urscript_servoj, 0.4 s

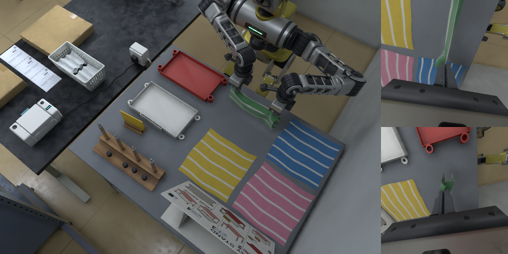R joints 128 -11 -109 63 -45 87 -24, 411 111 174, 0 0 -100, -100 -1 0, 3. L joints 120 60 -96 100 109 -107 -48, 409 302 174, -1 0 -100, -100 -1 1, 2. Torso joints 237. Base. Camera 1097 405 1236, -35 -29 -89, -62 78 -1
servoj([2.2395, -0.1946, -1.9079, 1.0980, -0.7821, 1.5160, -0.4258]) # right
rq_move(249) # right
servoj([2.0926, 1.0518, -1.6706, 1.7449, 1.9018, -1.8747, -0.8304]) # left
rq_move(250) # left
set_torso([0.237])
set_base([0.000, 0.000, 0.0000])

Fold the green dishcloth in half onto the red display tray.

rq_move(242) # right
servoj([2.0922, 1.0526, -1.6712, 1.7454, 1.9003, -1.8747, -0.8310]) # left
rq_move(242) # left
